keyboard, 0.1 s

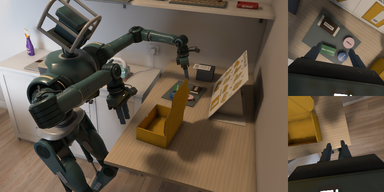R -61 629 884, 24 97 -10, -37 0 -93, 30. L 272 676 1415, 24 97 -2, -7 0 -100, 87. Base. Camera 1726, 1 51 86, 100 -3 0

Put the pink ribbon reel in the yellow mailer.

L> a2 f11 s14 e2 x7
